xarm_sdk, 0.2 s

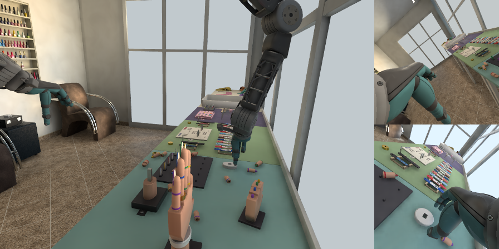R -14 -420 43, 0 0 -100, 59 -81 0, 56, tips 15 11 124, 24 82 126, 6 82 125, -10 41 66. L 331 132 247, 21 -26 -94, -59 74 -34, 96, tips 15 12 123, 21 -106 124, 4 -106 125, -13 -107 122. Camera -503 283 425, 72 -63 -28, -66 -75 2
right.set_servo_cartesian([-13.9, -420.0, 42.6, -180.0, 0.1, 36.1])
right.set_gripper_position(496)
right.move_thumb(15.1, 11.2, 124.5)
right.move_index(23.7, 82.5, 125.6)
right.move_middle(5.9, 82.1, 125.3)
right.move_ring(-10.1, 40.5, 66.2)
left.set_servo_cartesian([331.2, 131.7, 246.6, -160.4, 0.3, -141.5])
left.set_gripper_position(850)
left.move_thumb(15.0, 12.0, 123.1)
left.move_index(21.1, -105.7, 124.2)
left.move_middle(4.0, -106.2, 125.3)
left.move_ring(-12.6, -106.9, 121.5)

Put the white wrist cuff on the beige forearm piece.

right.set_servo_cartesian([-8.8, -415.0, 37.6, -180.0, 0.1, 36.1])
right.set_gripper_position(499)
right.move_thumb(15.7, 11.3, 124.5)
right.move_index(23.6, 82.3, 125.6)
right.move_middle(5.8, 82.3, 125.3)
right.move_ring(-10.1, 40.8, 65.7)
left.set_servo_cartesian([331.2, 131.7, 246.6, -160.4, 0.3, -141.6])
